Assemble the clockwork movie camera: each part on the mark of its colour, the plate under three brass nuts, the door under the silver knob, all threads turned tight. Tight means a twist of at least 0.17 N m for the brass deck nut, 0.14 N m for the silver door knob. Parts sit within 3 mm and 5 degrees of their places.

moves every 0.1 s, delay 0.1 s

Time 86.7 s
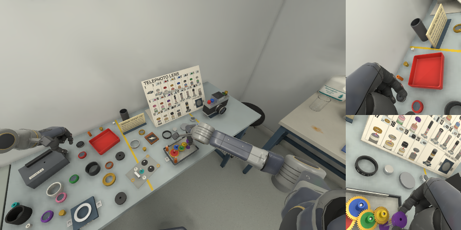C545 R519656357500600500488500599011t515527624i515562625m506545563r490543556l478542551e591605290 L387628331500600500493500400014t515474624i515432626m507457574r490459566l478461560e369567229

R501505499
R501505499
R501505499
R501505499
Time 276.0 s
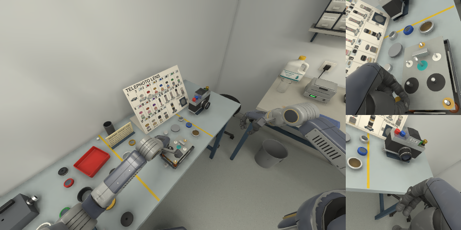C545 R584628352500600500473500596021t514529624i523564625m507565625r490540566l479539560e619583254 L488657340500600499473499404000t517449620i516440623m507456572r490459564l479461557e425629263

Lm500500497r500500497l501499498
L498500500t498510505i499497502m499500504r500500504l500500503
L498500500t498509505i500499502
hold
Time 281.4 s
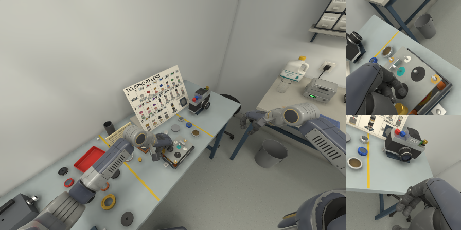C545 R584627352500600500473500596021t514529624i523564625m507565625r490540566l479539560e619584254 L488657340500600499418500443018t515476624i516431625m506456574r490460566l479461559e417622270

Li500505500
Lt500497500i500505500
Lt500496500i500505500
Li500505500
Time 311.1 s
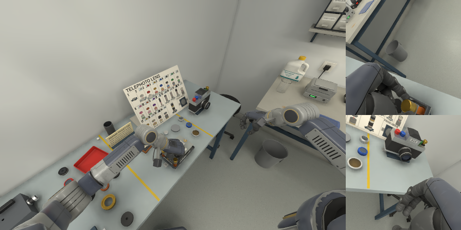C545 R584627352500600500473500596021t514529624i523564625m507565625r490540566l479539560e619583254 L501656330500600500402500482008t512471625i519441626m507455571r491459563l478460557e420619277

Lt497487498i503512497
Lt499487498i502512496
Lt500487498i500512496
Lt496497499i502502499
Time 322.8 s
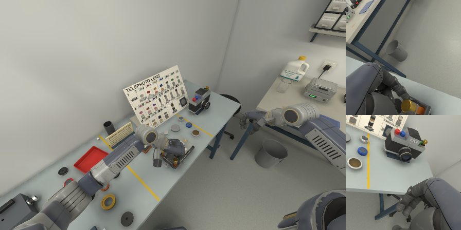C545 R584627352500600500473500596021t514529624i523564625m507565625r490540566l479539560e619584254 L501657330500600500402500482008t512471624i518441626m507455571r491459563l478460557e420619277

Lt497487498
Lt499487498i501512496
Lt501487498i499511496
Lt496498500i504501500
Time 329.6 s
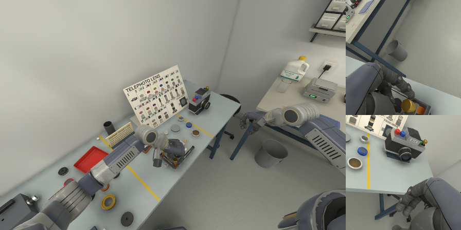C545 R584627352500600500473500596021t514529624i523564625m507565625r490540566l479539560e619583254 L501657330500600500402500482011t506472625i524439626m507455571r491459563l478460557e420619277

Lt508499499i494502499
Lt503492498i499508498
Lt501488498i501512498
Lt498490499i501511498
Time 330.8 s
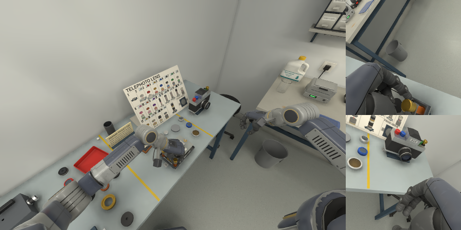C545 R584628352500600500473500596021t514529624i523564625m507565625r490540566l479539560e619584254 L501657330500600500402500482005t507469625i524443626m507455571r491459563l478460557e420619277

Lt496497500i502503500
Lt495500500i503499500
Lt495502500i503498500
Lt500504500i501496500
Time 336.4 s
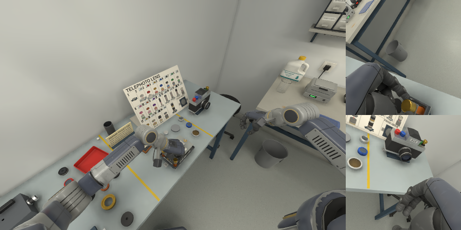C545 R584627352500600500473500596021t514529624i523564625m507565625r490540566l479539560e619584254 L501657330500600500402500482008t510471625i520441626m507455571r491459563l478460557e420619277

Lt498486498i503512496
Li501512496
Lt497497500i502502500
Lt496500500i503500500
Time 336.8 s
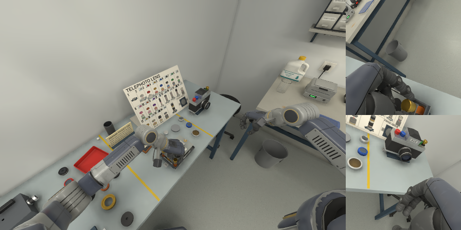C545 R584627352500600500473500596021t514529624i523564625m507565625r490540566l479539560e619584254 L501657330500600500402500482002t504467625i527446626m507455571r491459563l478460557e420619277

Lt495501500i503498500
Lt498503500i501496500
Lt504506500i496493500
Lt512508500i490492500
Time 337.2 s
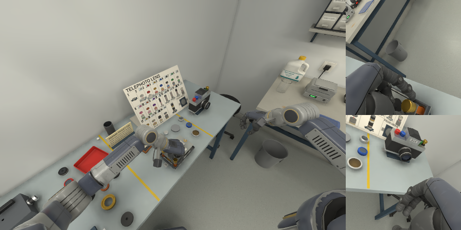C545 R584628352500600500473500596021t514529624i523564625m507565625r490540566l479539560e619583254 L501657330500600500402500482007t501470625i528441626m507455571r491459563l478460557e420619277

Lt515506500i487494500
Lt511502500i491499500
Lt506495499i496505499
Lt502490498i500511498
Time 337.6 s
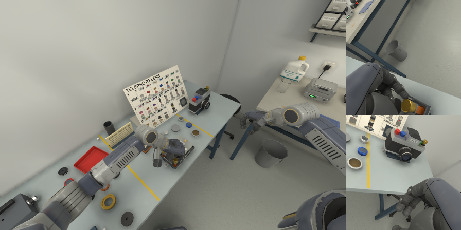C545 R584627352500600500473500596021t514529624i523564625m507565625r490540566l479539560e619584254 L501657330500600500402500482014t515475625i516437626m507455571r491459563l478460557e420619277

Lt500488498i501512498
Lt498490498
Lt497490498i502510497
Lt497490498i503510497
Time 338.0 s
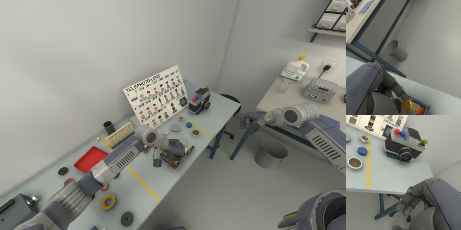C545 R584627352500600500473500596021t514529624i523564625m507565625r490540566l479539560e619583254 L501657330500600500402500482009t515472625i515440626m507455571r491459563l478460557e420619277

Lt496489497i504511496
Lt496488498i504511497
Lt496487498i504511497
Lt497486498i503512497
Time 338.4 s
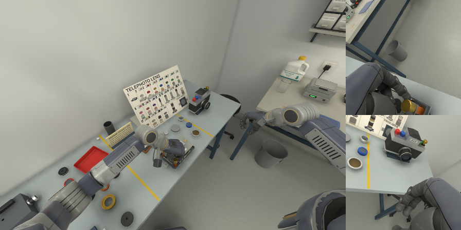C545 R584627352500600500473500596021t514529624i523564625m507565625r490540566l479539560e619584254 L501657330500600500402500482007t509470625i522442626m507455571r491459563l478460557e420619277

Li502512497
Lt501487498
Lt496498500i502501500
Lt495501500i504498500
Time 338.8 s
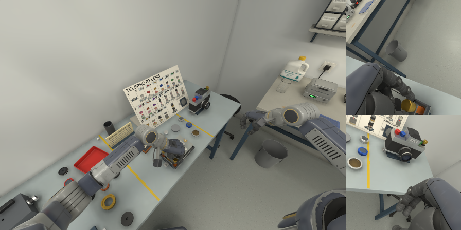C545 R584627352500600500473500596021t514529624i523564625m507565625r490540566l479539560e619584254 L501657330500600500402500482002t503467625i527446626m507455571r491459563l478460557e420619277

Lt496502500i503497500
Lt502505500i499495500
Lt509508500i492493500
Lt514507500i487493500
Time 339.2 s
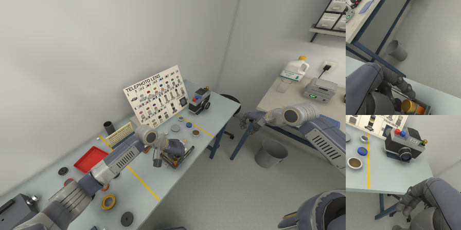C545 R584628352500600500473500596021t514529624i523564625m507565625r490540566l479539560e619583254 L501657330500600500402500482009t504471625i526440626m507455571r491459563l478460557e420619277

Lt513504499i489496499
Lt508498499i494502499
Lt503492499i499508499
Lt501489498i501512498
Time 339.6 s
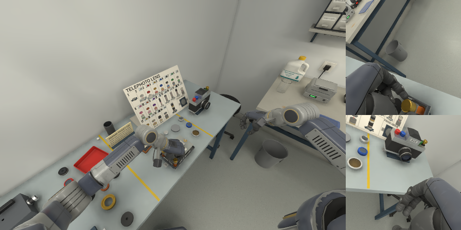C545 R584627352500600500473500596021t514529624i523564625m507565625r490540566l479539560e619584254 L501657330500600500402500482011t516473624i516439626m507455571r491459563l478460557e420619277

Lt498490498i501511498
Li501510497
Lt497490498i502510497
Lt497489498i504510497
Lt496488498i505510497
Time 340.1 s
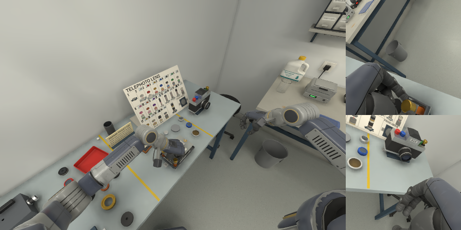C545 R584627352500600500473500596021t514529624i523564625m507565625r490540566l479539560e619584254 L501657330500600500402500482009t514472624i516441626m507455571r491459563l478460557e420619277

Lt496487498i504511497
Lt497487498i503512497
Lt498487498i502512497
Lt499487498i500512497
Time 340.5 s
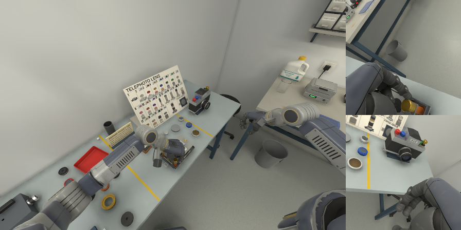C545 R584627352500600500473500596021t514529624i523564625m507565625r490540566l479539560e619584254 L501657330500600500402500482005t507469625i524443626m507455571r491459563l478460557e420620277

Lt496497500i502502500
Lt495499500i504499500
Lt495501499i504498499
Lt499503499i501496499
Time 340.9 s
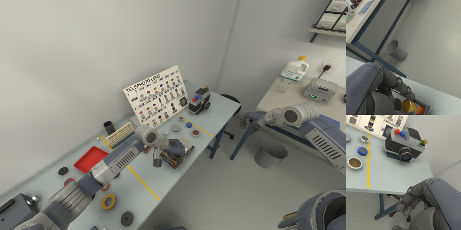C545 R584627352500600500473500596021t514529624i523564625m507565625r490540566l479539560e619584254 L501657330500600500402500482003t502468625i527445627m507455571r491459563l478460557e420619277

Lt506507500i495493500
Lt513508500i489492500
Lt514506500i487494500
Lt510501500i491500500
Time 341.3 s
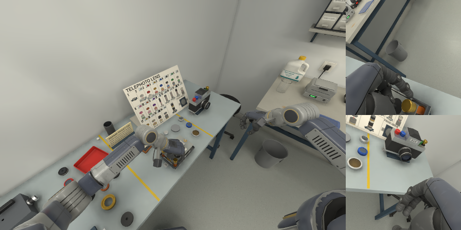C545 R584627352500600500473500596021t514529624i523564625m507565625r490540566l479539560e619584254 L501657330500600500402500482013t509474624i521437626m507455571r491459563l478460557e420619277

Lt505494499i497506499
Lt502489498i501512498
Lt501488498i502512498
Lt498490498
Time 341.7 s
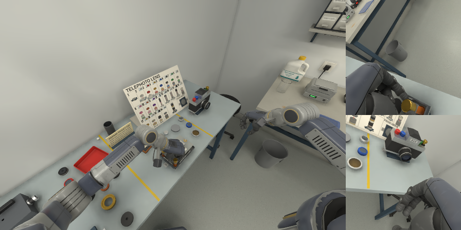C545 R584628352500600500473500596021t514529624i523564625m507565625r490540566l479539560e619584254 L501657330500600500402500482009t516472624i516440626m507455571r491459563l478460557e420619277

Lt497490498i502510497
L499500499t496490498
Lt496489498i504511497
Lt496488498i504511497
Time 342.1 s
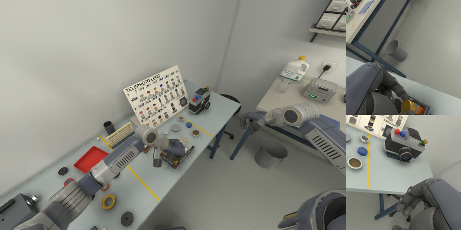C545 R584627352500600500473500596021t514529624i523564625m507565625r490540566l479539560e619584254 L501657330500600500402500482009t514472624i517441626m507455571r491459563l478460557e420620277

Lt496487498i504512497
Lt498486498i503512496
Lt499486498
Li499511496
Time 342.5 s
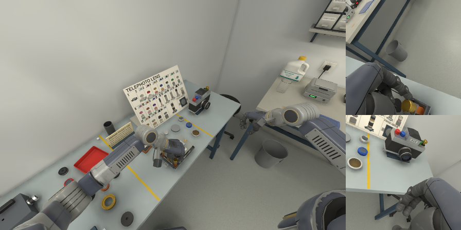C545 R584627352500600500473500596021t514529624i523564625m507565625r490540566l479539560e619584254 L501657330500600500402500482004t506468625i525444626m507455571r491459563l478460557e420619277

Lt496499500i503500500
Lt495502500i504498500
Lt497503500i503497500
Lt503506500i498494500
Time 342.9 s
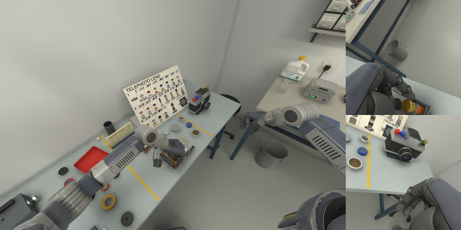C545 R584628352500600500473500596021t514529624i523564625m507565625r490540566l479539560e619584254 L501657330500600500402500482003t500468625i529444626m507455571r491459563l478460557e420619277

Lt510508500i491493500
Lt514507500i486494500
Lt512503499i489498500
Lt507497499i495503499
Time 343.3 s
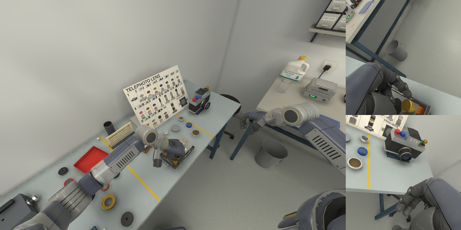C545 R584627352500600500473500596021t514529624i523564625m507565625r490540566l479539560e619584254 L501657330500600500402500482014t512475625i518437626m507455571r491459563l478460557e420619277

Lt503491499i500509499
Lt501488498i502512498
Lt498490498
Li502510497
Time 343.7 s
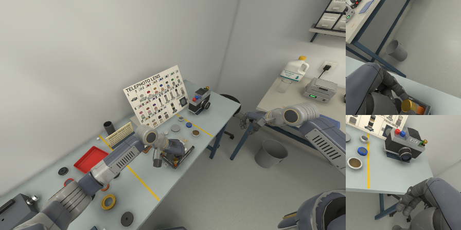C545 R584627352500600500473500596021t514529624i523564625m507565625r490540566l479539560e619583254 L501657330500600500402500482009t516472624i516440626m507455571r491459563l478460557e420619277

Lt497490498i502510497
Lt496489498i503510497
Lt496488498i504511497
Lt496487498i504511497
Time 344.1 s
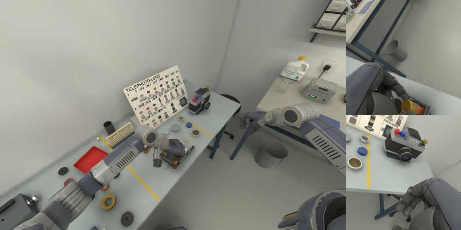C545 R584627352500600500473500596021t514529624i523564625m507565625r490540566l479539560e619584254 L501657330500600500402500482008t512471625i518441626m507455571r491459563l478460557e420619277

Lt497487498i503512497
Lt499487498i502512497
Lt501487498
Lt497497500i503502500
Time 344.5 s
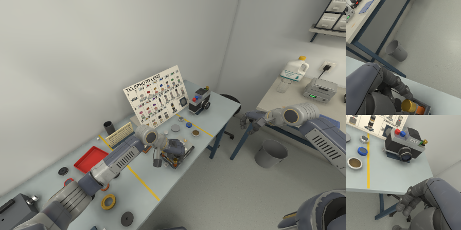C545 R584628352500600500473500596021t514529624i523564625m507565625r490540566l479539560e619584254 L501657330500600500402500482003t505468624i526445626m507455571r491459563l478460557e420619277

Lt495500500i504499500
Lt496502500i504498500
Lt501505500i500495500
Lt508507500i493492500
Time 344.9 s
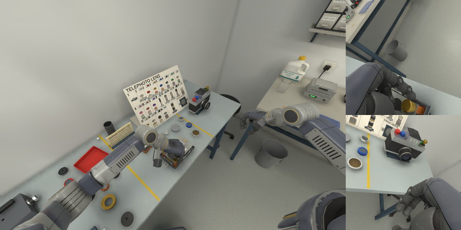C545 R584628352500600500473500596021t514529624i523564625m507565625r490540566l479539560e619583254 L501657330500600500402500482003t500468625i530444626m507455571r491459563l478460557e420619277

Lt513508500i487493500
Lt513505500i487495500
Lt509500499i493501499
Lt504493498i498507498
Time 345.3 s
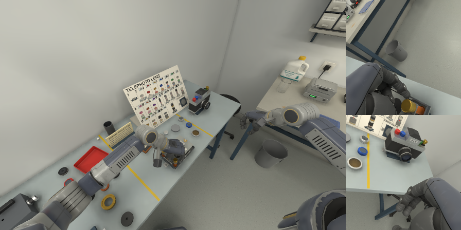C545 R584627352500600500473500596021t514529624i523564625m507565625r490540566l479539560e619584254 L501657330500600500402500482015t514475625i516436626m507455571r491459563l478460557e420619277

Lt501488498i501512498
Lt498489499i501511498
hold
Lt497490498i502510497
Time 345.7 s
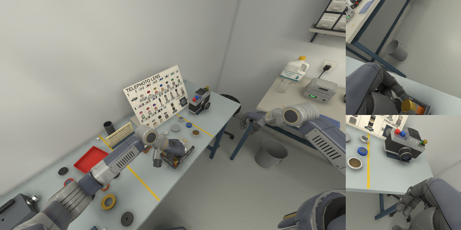C545 R584627352500600500473500596021t514529624i523564625m507565625r490540566l479539560e619583254 L501657330500600500402500482009t515472625i516441626m507455571r491459563l478460557e420619277

Lt497489497i503510496
Lt497489497i505511496
Lt496488498i505511497
Lt497487498i504512497
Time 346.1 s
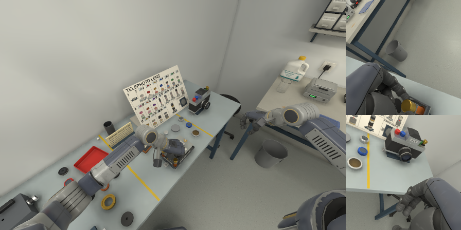C545 R584628352500600500473500596021t514529624i523564625m507565625r490540566l479539560e619584254 L501657330500600500402500482008t512471625i518441626m507455571r491459563l478460557e420619277

Lt498486498i502512497
Li501512497
Lt496496500i502503500
Lt495499500i503500500
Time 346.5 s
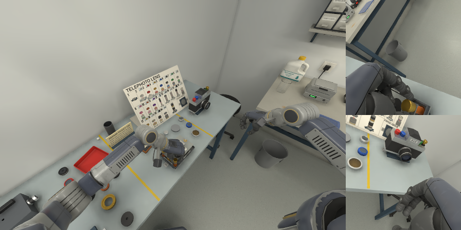C545 R584627352500600500473500596021t514529624i523564625m507565625r490540566l479539560e619584254 L501657330500600500402500482003t505468625i526445626m507455571r491459563l478460557e420620277

Lt495501500i504498500
Lt499503499i502496499
Lt505506500i496493500
Lt511508500i489492500
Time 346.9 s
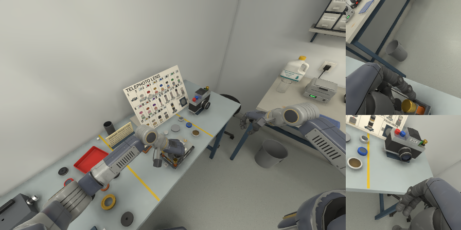C545 R584628352500600500473500596021t514529624i523564625m507565625r490540566l479539560e619583254 L501657330500600500402500482005t500469624i529443626m507455571r491459563l478460557e420619277

Lt514506500i486494500
Lt511502500i491499500
Lt506496499i496505499
Lt502490498i500511498
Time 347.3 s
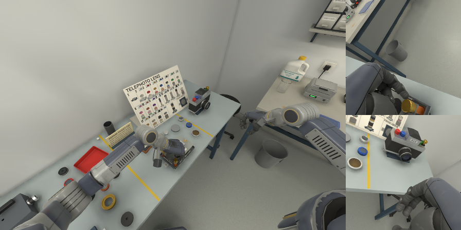C545 R584627352500600500473500596021t514529624i523564625m507565625r490540566l479539560e619584254 L501657330500600500402500482014t515475625i516436626m507455571r491459563l478460557e420619277

Lt501488498i502512498
Lt498490498
Lt497490498i502510497
L499500499i502510497
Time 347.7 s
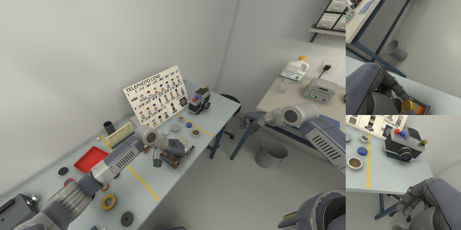C545 R584627352500600500473500596021t514529624i523564625m507565625r490540566l479539560e619583254 L501657330500600500402500482009t515472624i516440626m507455571r491459563l478460557e420619277

Lt496489498i503511497
Lt496488498i504511497
Lt496487498i504511497
Lt497486498i503512497
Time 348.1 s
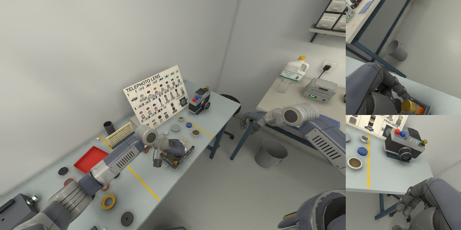C545 R584627352500600500473500596021t514529624i523564625m507565625r490540566l479539560e619584254 L501657330500600500402500482008t510471625i520442626m507455571r491459563l478460557e420620277

Li502512497
Lt501487498
Lt496498499i503501499
Lt495501500i504498500
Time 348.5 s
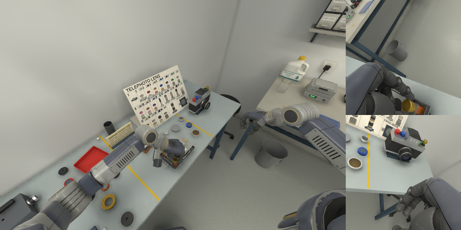C545 R584627352500600500473500596021t514529624i523564625m507565625r490540566l479539560e619584254 L501657330500600500402500482002t504467624i526446626m507455571r491459563l478460557e420619277

Lt496503500i503497500
Lt502506500i499495500
Lt509507500i492493500
Lt514507500i487493500
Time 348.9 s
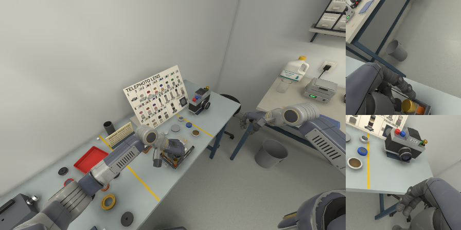C545 R584628352500600500473500596021t514529624i523564625m507565625r490540566l479539560e619583254 L501657330500600500402500482006t500469624i529443626m507455571r491459563l478460557e420619277

Lt513503500i489497500
Lt508498499i494502499
Lt504492499i499508499
Lt501489498i501512498
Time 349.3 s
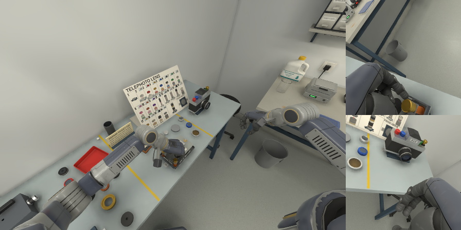C545 R584627352500600500473500596021t514529624i523564625m507565625r490540566l479539560e619584254 L501657330500600500402500482012t516473624i516438626m507455571r491459563l478460557e420620277

Lt498490498
Li501510497
Lt497490498i502510497
Lt497489498i504510497
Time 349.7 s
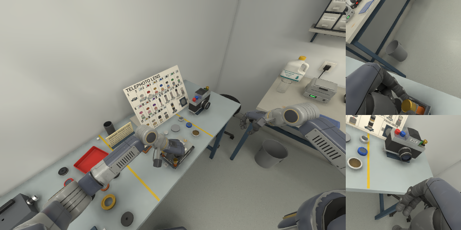C545 R584627352500600500473500596021t514529624i523564625m507565625r490540566l479539560e619584254 L501657330500600500402500482009t515472624i516441626m507455571r491459563l478460557e420620277

Lt496488498i505511497
Lt496487498
Lt497487498i503512496
Lt498487498i501512496
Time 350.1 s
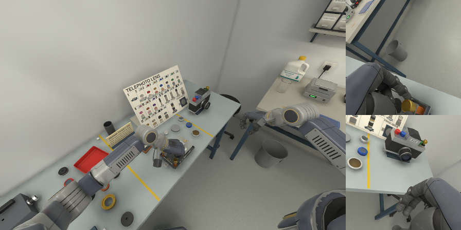C545 R584627352500600500473500596021t514529624i523564625m507565625r490540566l479539560e619584254 L501657330500600500402500482007t509470625i522442626m507455571r491459563l478460557e420620277

Lt500487498i501512497
Lt496497500i502502500
Lt495499500i504499500
Lt495501500i504498500
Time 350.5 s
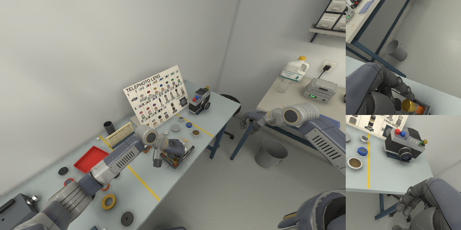C545 R584627352500600500473500596021t514529624i523564625m507565625r490540566l479539560e619584254 L501657330500600500402500482003t503468625i527445626m507455571r491459563l478460557e420619277

Lt499503500i501496500
Lt506507500i495493500
Lt512508500i488493500
Lt514506500i487494500
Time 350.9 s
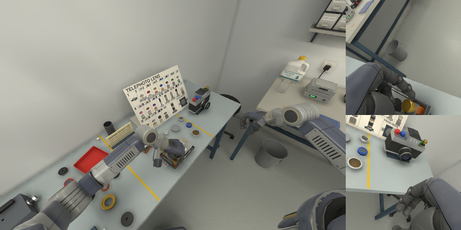C545 R584628352500600500473500596021t514529624i523564625m507565625r490540566l479539560e619583254 L501657330500600500402500482009t504472625i526440626m507455571r491459563l478460557e420619277

Lt510501499i491500499
Lt505494499i497506499
Lt502489498i501511498
Lt501488498i502511498
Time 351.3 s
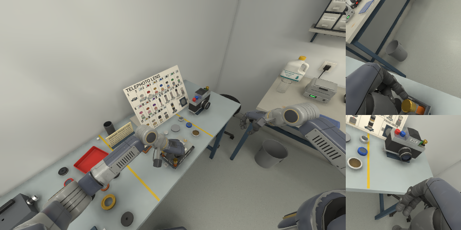C545 R584627352500600500473500596021t514529624i523564625m507565625r490540566l479539560e619584254 L501657330500600500402500482011t516473624i516439626m507455571r491459563l478460557e420619277

Lt498490498i502510498
Lt497490498i502510497
Lt496490498i502510497
Lt496489498i503511497
